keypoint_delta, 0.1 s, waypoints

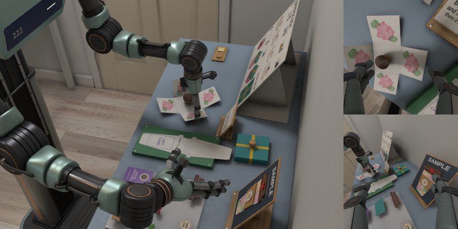R 16 803 632, 55 44 71, 74 13 -66, 126, tips 0 -75 146, 12 74 147, -12 74 147. L 8 974 1070, -5 98 19, 23 20 -95, 116, tips 0 67 145, 12 -66 147, -12 -65 147. Base. Camera 1795, -4 69 72, 100 6 0

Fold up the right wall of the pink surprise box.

R500500501500500499500499499 L503508490500502499498497507t500498500i500500500m500500500 B500500500
